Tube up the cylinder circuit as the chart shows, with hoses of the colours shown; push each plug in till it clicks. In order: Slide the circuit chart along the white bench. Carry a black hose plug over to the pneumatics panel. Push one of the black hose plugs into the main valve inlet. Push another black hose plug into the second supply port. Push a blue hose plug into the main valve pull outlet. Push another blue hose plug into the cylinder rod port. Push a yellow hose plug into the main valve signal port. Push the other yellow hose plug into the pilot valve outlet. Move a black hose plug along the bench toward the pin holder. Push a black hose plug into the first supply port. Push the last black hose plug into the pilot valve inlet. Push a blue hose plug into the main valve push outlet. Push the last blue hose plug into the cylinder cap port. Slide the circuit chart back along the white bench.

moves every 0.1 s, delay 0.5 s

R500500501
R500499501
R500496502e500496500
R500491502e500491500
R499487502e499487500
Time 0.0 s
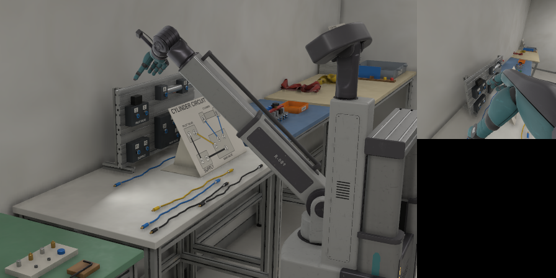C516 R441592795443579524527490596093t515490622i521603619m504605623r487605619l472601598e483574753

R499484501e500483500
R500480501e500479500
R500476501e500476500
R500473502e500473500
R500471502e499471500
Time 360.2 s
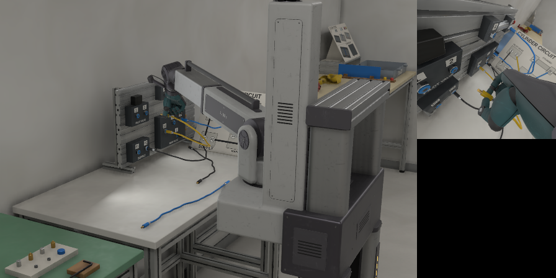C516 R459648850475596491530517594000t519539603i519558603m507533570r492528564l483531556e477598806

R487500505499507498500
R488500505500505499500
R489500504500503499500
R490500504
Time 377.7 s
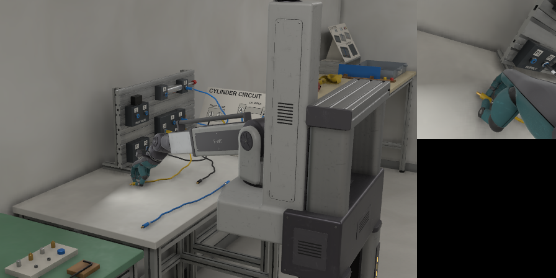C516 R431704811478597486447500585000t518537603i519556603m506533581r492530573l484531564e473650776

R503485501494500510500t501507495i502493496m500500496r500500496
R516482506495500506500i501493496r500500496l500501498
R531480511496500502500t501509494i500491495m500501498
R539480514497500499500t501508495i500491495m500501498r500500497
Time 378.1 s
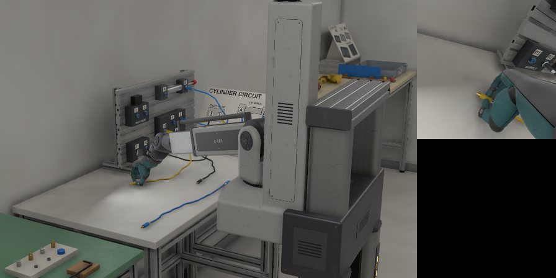C516 R431703811475596484447500585000t518537604i519556603m507532576r492529569l483530559e474650777

R542481515499500497500t501509494i502490494
R544483515500500496500t501510493i502489493
R545485516499500495500t502512491i503487491
R545490517499500495500t502514490i503486490
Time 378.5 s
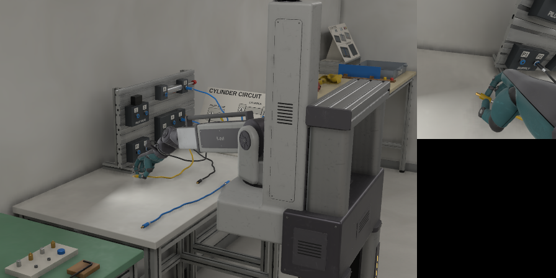C516 R436695812465591477447501585000t518537604i520557604m507532572r492528565l483531557e480646780

R546494517500500494500t502515489i501485489
R546499516501500493500t502516488
R546504516501500493500
R543507516500500493500
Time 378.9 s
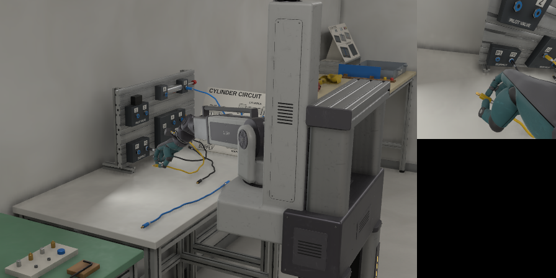C516 R455687819469592476447504585000t518537604i521557604m507532570r492528564l483531556e495638785

R540509515500499493500
R536510513501499493500
R531510511501500494500
R525514509501500495500
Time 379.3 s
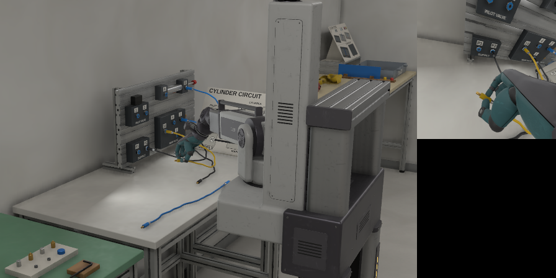C516 R476685826476594476448508585000t518537604i520556603m507532570r492528564l483531556e510633791

R517518506t502514489i502486491
R509519504500500498500t502514490i502487492
R502517502t502512491i502489493m500500499
R499511500t501510492i501490494
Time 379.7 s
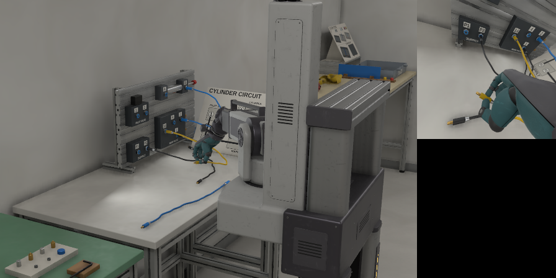C516 R494689832485596477448512585000t518537604i520556603m507532570r492528564l483531556e521634797

Rt501507494i501493496
hold
hold
hold
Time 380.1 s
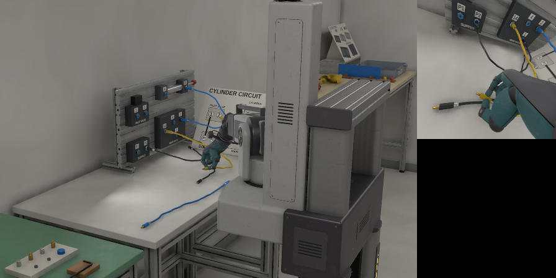C516 R501697834489597477449514585000t518537604i520556604m507532570r492528564l483531556e527640800

hold
R498499501
hold
hold
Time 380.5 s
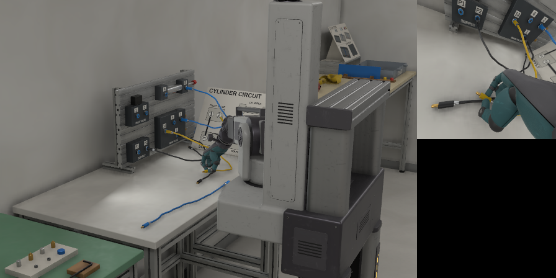C516 R501699834489597477449514585000t518537604i519557604m507532569r492528564l483531556e526642800

hold
hold
hold
hold
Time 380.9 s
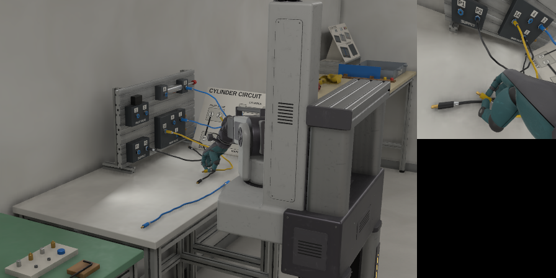C516 R500698834489597477449514585000t518537604i519557604m507532569r492528564l483531556e526642800

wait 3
R497503497
R495506494
R495506493
R496506494
R497506496
R498504498
R498502499
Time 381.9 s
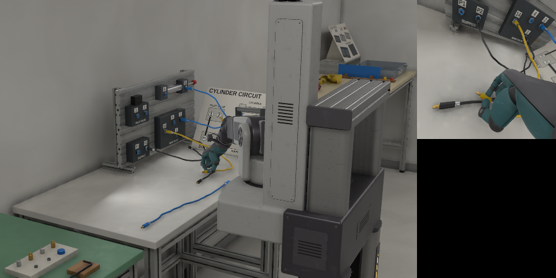C516 R500699833489597477449514585000t518537604i519557604m507532569r492528564l483531556e526642799

R499501500
hold
Ri502491495l501500501
Rt501507496i502493496
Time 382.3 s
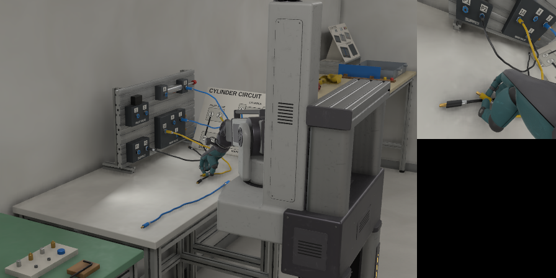C516 R498702831489597477449514585000t518537604i519557604m507532569r492528564l483531556e525644797

Rt500502499i500497499r500500499l500500501
Rt500499500i499500500r499500500l499500500
Ri499501500r499500500
Rt500499500i500501500r501500500
Rt500499500i500501500r501500500l501500500
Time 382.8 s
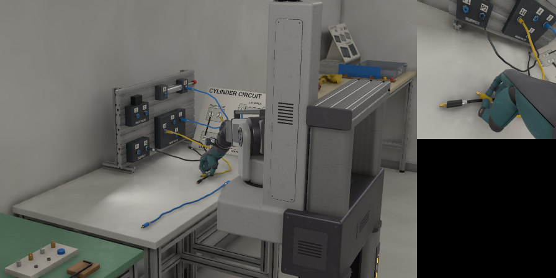C516 R498702831489597477449514585000t518537603i519557604m507532569r492528564l483531556e525645797

Rt500497501i499502500
Rt500496501
Rt500497500i499502500
R499501500t500499499i500501500m500500503r499500503l500500502
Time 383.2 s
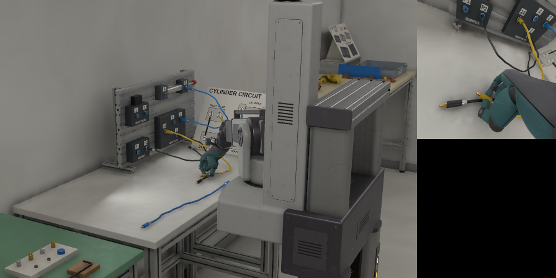C516 R498702831489597477449514585000t518536604i519559605m507532569r492528564l482531556e525645797

Rt500501499m500501508r499501506l500501505
R499501500t500502500m500501506l500500506
R499501500m500501504
R499501500m500501503r500501503l500501504
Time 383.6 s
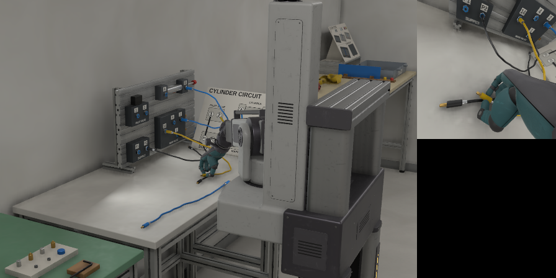C516 R498702831489597477449514585000t518534604i518561605m507532569r493528564l483531556e525645797

R499501501m500501503r500501503l500500502
Rm500501503r500501503l500500502
Rm500501503l500500502
Rm500501503l500500503
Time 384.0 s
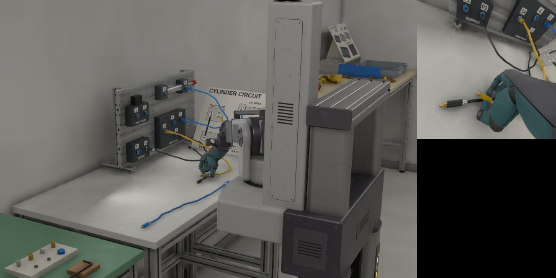C516 R498703831489597477449514585000t518533604i518562605m507533575r492529569l483531560e525645797

hold
Rm500500502
hold
hold
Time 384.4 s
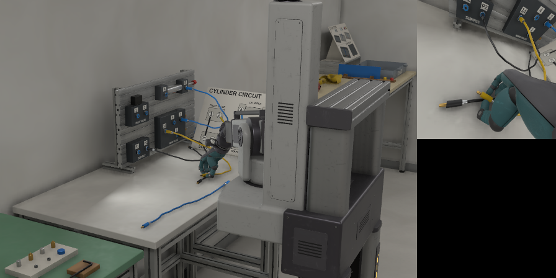C516 R498703831489597477449514585000t518534604i518562605m507534578r492530573l482531563e525645797

hold
Rt499501500i500498499m499502505r499501504l500501505
R499499500t500505500i501495499
hold
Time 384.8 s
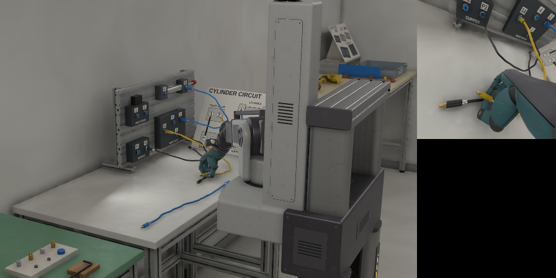C516 R498703831489597477449514585000t518534604i518562605m507535581r492530574l482531566e525645797

Rt500502500i500499500
Rt501504497i501495497m500500499r500499498l500500499
Rt501510493i502489493m501498496r500499496l501499497
Rt502515490i503485489l502499496
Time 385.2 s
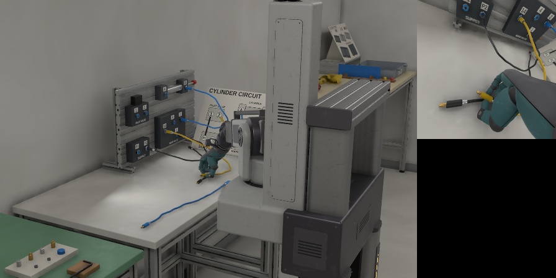C516 R498703831489597477449514585000t518535604i518561604m506535584r491531576l482532568e525645797

Ri503486490m500498496r500499496l502500496
Rt502516491i503485490m500498496r500499496l502500496
R499497500499501502500m500498496r500499496l501499496
R499493500498502505500m500499496r500499496l501499496
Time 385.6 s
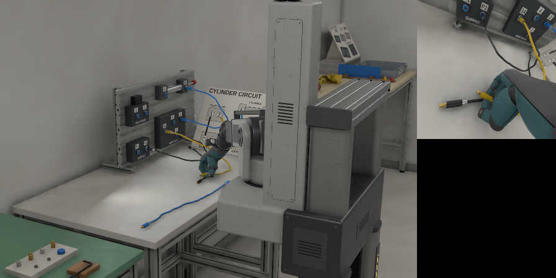C516 R498703831489597477449514585000t518537604i519559604m506536586r491531578l482532569e525645797

R499490500496503507500t502516490m500499496r500499496l501499496
R498487500495505508500m500499496r500499496
R493483503495508509500m500499496r500499496l500500498
R486480507495512508500m500499496r500499496
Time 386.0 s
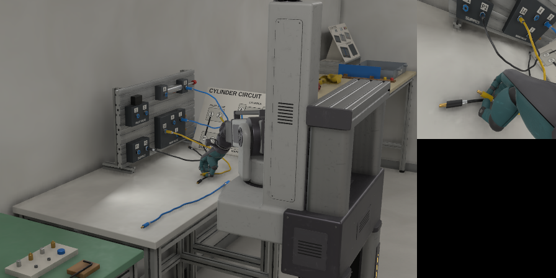C516 R498703831488597477449514585000t518538603i519558603m507534581r491530574l484531564e525645797

R479479511496516506500
R473478513498518503500m500500497r500500496l500501499
R470474513499518501500
R469468514500518499500
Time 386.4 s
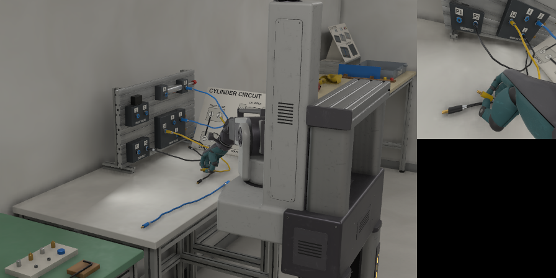C516 R497697831476593473453514587000t517539603i519558603m507532576r491529570l484530559e528643798

R469463514500518496500m500501498r500500497
R470460513500517494500
R472459513500515492500
R474461512500513491500
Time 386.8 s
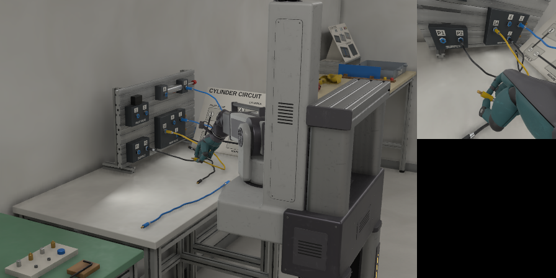C516 R487687836463590476474515595000t517539603i519558603m507532572r492528567l483530557e522637798

R477464510499512491500
R480468509499510492500
R482472508499509493500
R484476507498508494500
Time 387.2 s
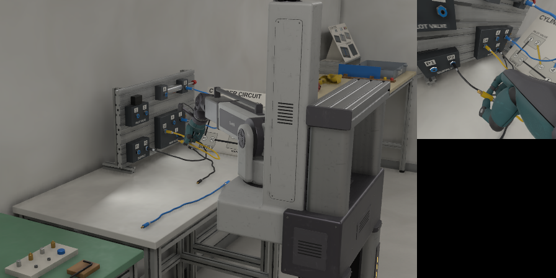C516 R475671843464592485501517599000t517539603i519558603m507533570r492528565l483531557e505622798

R486480506498506495500
R489485505499505496500
R493492503
R498498501
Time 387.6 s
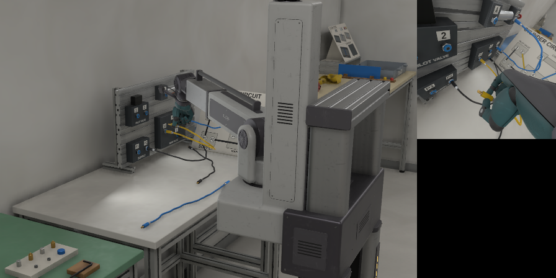C516 R466656847474596489520516597000t517539603i519558603m507533570r492528565l483531557e488607802

hold
hold
Rt503515490r500501498
hold
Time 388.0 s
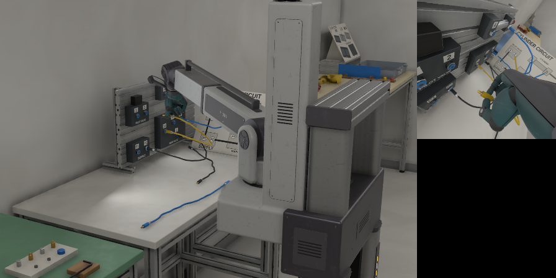C516 R461648850480597489530517594000t517539603i519558603m507533570r492528565l483531557e477598805

hold
hold
hold
hold
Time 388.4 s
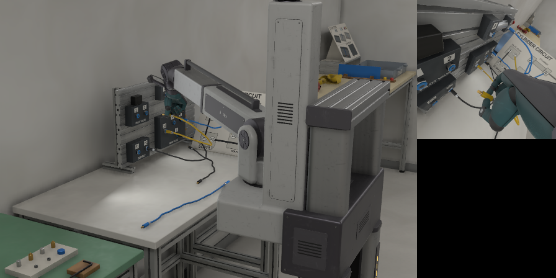C516 R461647850480597489530517594000t517539603i519558603m507533570r492528565l483531557e477597805

hold
hold
hold
hold
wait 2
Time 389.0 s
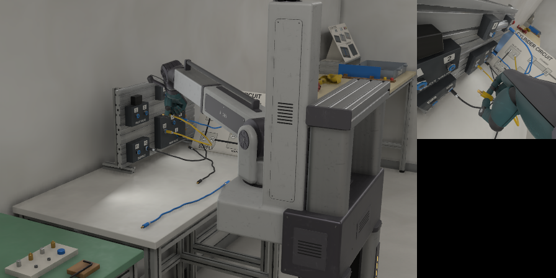C516 R461648850480597489530517594000t518539603i519558603m507533570r492529565l483531557e477597806

hold
hold
hold
hold
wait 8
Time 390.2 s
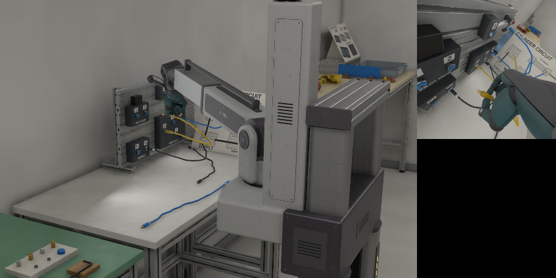C516 R461648850480597489530517594000t518539603i519558603m507533570r492529565l483531557e477597806

hold
hold
hold
hold
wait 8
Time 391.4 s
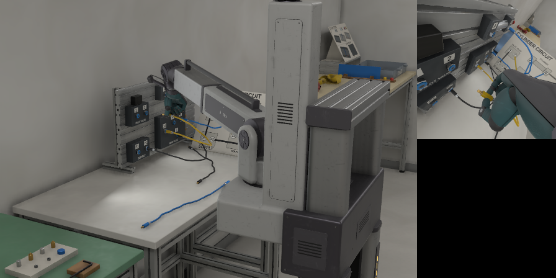C516 R461648850480597489530517594000t518539603i519558603m507533570r492529565l483531557e477597806

hold
Rt502515491i504484489
hold
hold
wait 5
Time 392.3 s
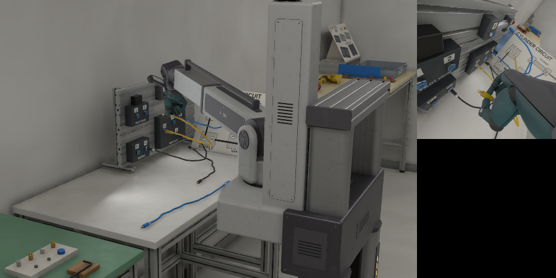C516 R461648850480597489530517594000t518539603i519558603m507533570r492529565l483531557e477597806

R490500505499502499500
R481501509499503498500
R477501512499503498500
R478501511499503498500
R481500510499503499500
R483500508500502499500
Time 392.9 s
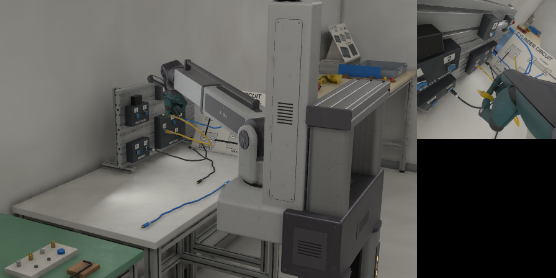C516 R460648850480597489531517594000t518539603i519558603m507533570r492529565l483531557e477597806

R486500506
R489500505
hold
R498500501
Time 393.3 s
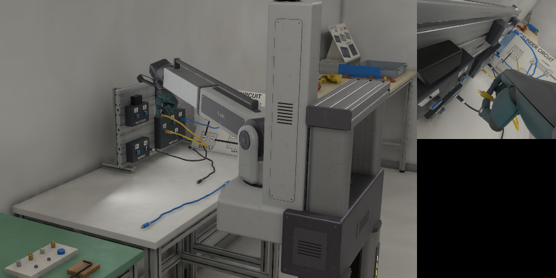C516 R451648855482598488536518592000t518539603i519558603m507533570r492529565l483531557e467597811

hold
hold
hold
hold
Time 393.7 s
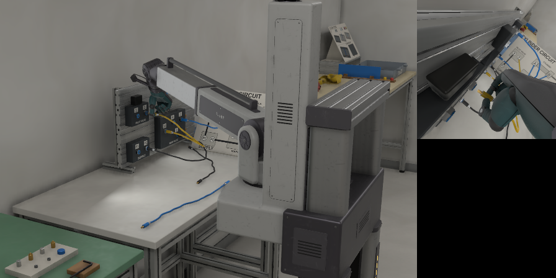C516 R446648857483598488537517591000t518539603i519558603m507533570r492529565l483531557e460597815

R500500500
hold
R500500500
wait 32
R498499500499503499500
R497499500498505497500
R497499500499505497500
R497500500499504498500
hold
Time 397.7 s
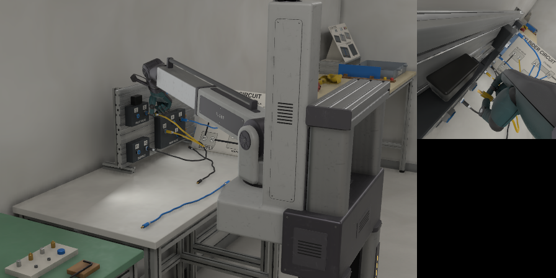C516 R446648857482598489537517591000t518539603i519558603m507533570r492529565l483531557e460597815

hold
hold
hold
hold
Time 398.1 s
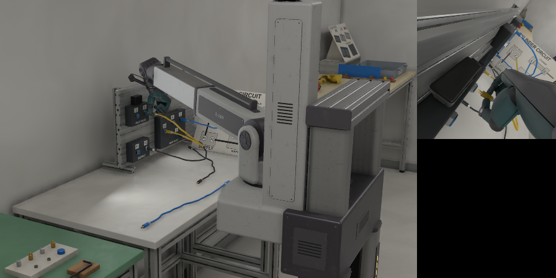C516 R445648857485598488543518588000t518539603i519558603m507533570r492529565l483531557e457597816

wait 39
R498499500
R497499500
R497500501
R497500501
R498500501
R498500501
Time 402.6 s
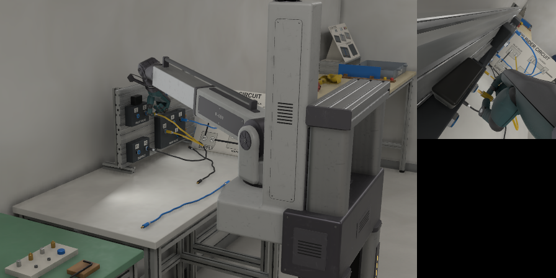C516 R445648857485598488544518588000t518539603i519558603m507533570r492529565l483531557e456597816

hold
R498500500
hold
hold
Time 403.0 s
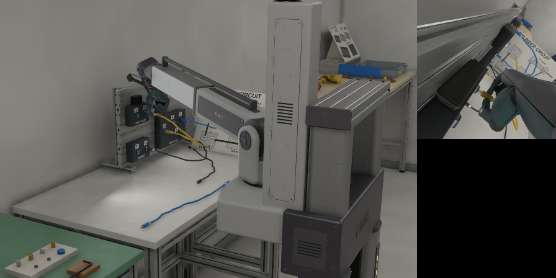C516 R444648858485598488544518588000t518539603i519558603m507533570r492529565l483531557e455596816

hold
hold
hold
R498499501
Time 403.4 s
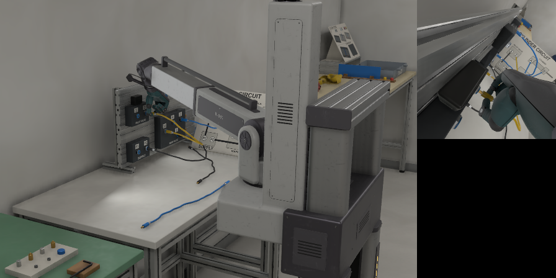C516 R444648858485598488544518588000t518539603i519558603m507533570r492529565l483531557e455597817

hold
R497500500
R497500500
hold
hold
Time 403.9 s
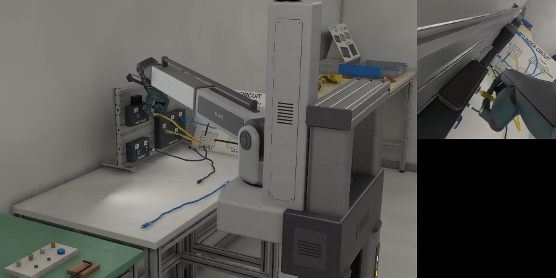C516 R444648858485598488544518588000t518539603i519558603m507533570r492529565l483531557e455597817

hold
hold
hold
R497499500500503499500
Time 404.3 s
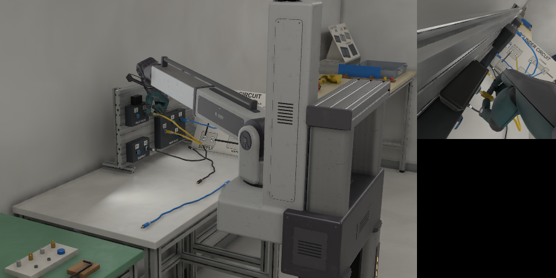C516 R444648858485598488544518588000t517539603i519558603m507533570r492529565l483531557e455597817

R497499499500506499500
R497500499500506500500
R497500499499505499500
R496500500499503499500
hold
R496500501
hold
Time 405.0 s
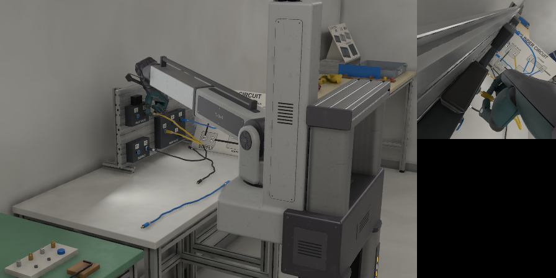C516 R443648858485598488549518586000t517539603i519558604m507533570r492529565l483531557e453596817

hold
hold
hold
R497499500502501503500
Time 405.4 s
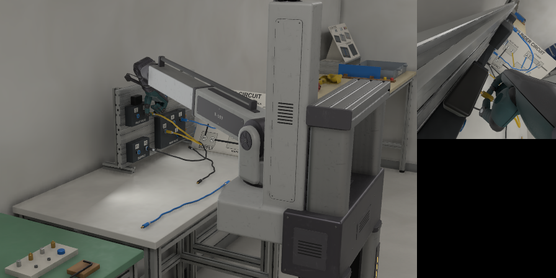C516 R443648858485598488553518583000t517539603i519558604m507533570r492529565l483531557e452596817

R497499500504501506500
R497499500505501507500
R497499500505501506500
R497499500503501505500
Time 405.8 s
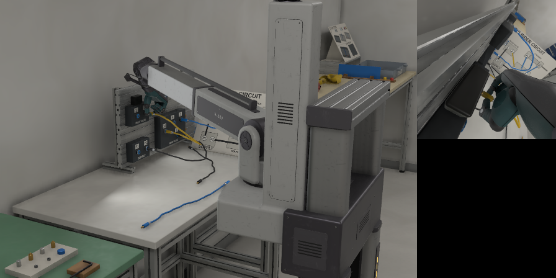C516 R443648858485598488553518583000t517539603i519558604m507533570r492529565l483531557e452596817

R497500501502500503500t503514492i504484488
R496500501
hold
hold
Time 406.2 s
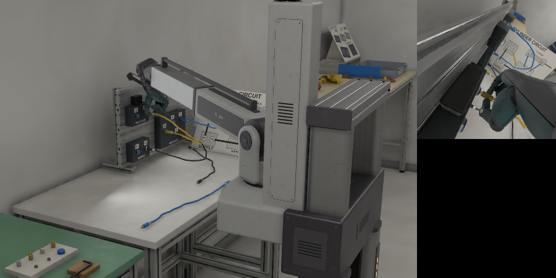C516 R442648858476597494553518583000t517539603i519558604m507533570r492529565l483531557e455597815

hold
hold
hold
hold
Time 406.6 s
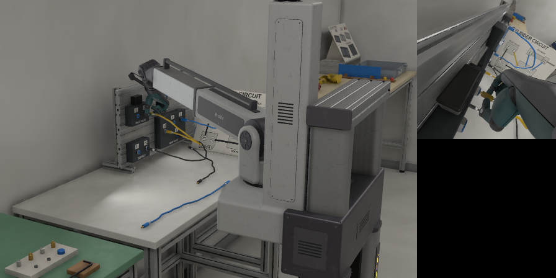C516 R442648858473596497553518583000t517539603i519558604m507533570r492529565l483531557e457598813

R495498501t504518488i505481484
R495498502t504519487i505480483
R494498502t504520487
R493499502
R492499502
R492499503
R491499503
Rt505520486i505480484
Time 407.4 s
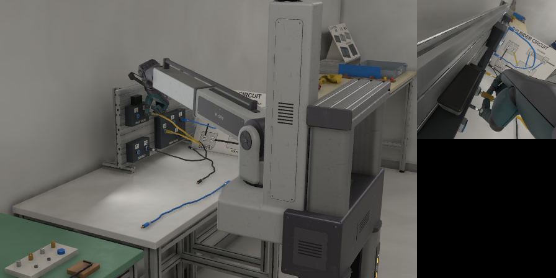C516 R442648858473596497553518583000t517539603i519558604m507533570r492529565l483531557e456598813

R492499502
hold
hold
hold
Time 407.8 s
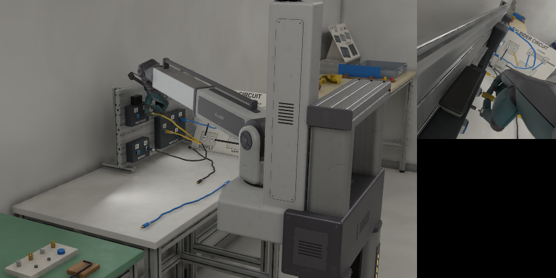C516 R441648859472596497553518583000t516539603i519558604m507533570r492529565l483531557e456598814

hold
hold
hold
R493499500
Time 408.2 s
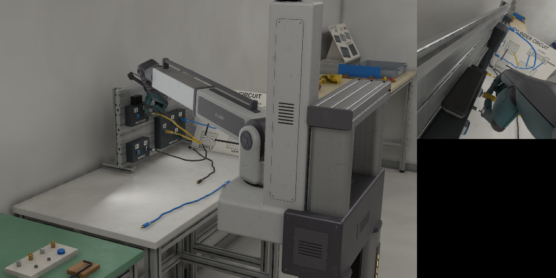C516 R441648859472596497553518583000t514540602i519558604m507533570r492529565l483531557e455598814

R493499499
R493500500
R492500500
R492499500
R494497500
hold
R495496500
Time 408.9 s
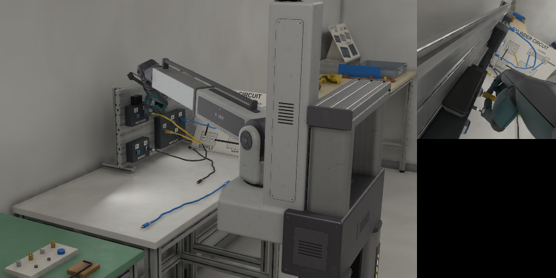C516 R441648859472596497553518583000t514540602i519558604m507533570r492529565l483531557e455598814

Ri506478482
R496497501
R496498501
R496499501
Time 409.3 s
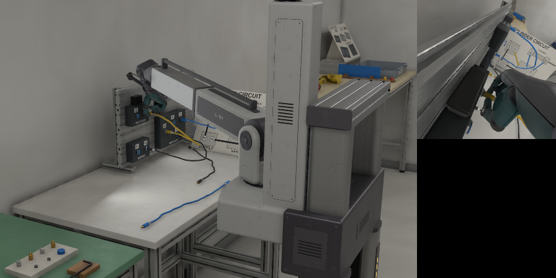C516 R440648859472596497553518583000t515541602i519559605m507533570r492529565l483531557e455598814

R495499501
R494498501
hold
R494498501
